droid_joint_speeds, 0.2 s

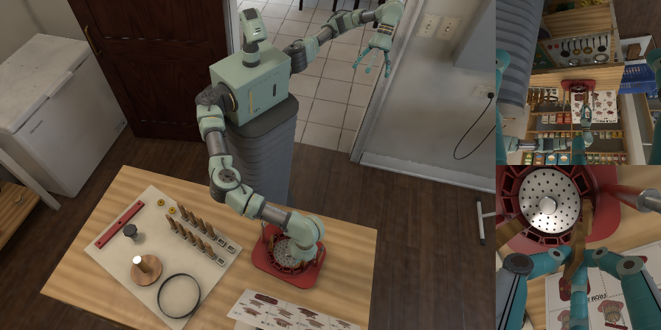R joints 94 32 -104 60 -110 100 -164, 621 -279 171, -3 2 -100, 94 -34 -4, 5, tips 0 -15 147, 7 5 144, -7 5 144. L joints 110 107 -77 109 -99 129 22, 257 467 363, 22 -54 -82, 65 71 -29, 142, tips 0 82 147, 71 -41 147, -71 -41 147. Torso joints 491. Base. Camera 845 -632 1279, -47 34 -81, 62 78 -4

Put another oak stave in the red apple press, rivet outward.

[-0.09, 0.01, 0.07, -0.09, 0.02, -0.12, 0.03, 1.00, 0.000, 0.000, 0.000, 0.000, 0.000, 0.000, 0.000, 0.000, 0.000, 0.00, 0.00, 0.00, 0.00, 0.00, 0.00, 0.00, 0.00, 0.000, 0.000, 0.000, 0.000, 0.000, 0.000, 0.000, 0.000, 0.000, 0.000, 0.000, 0.000, 0.00]
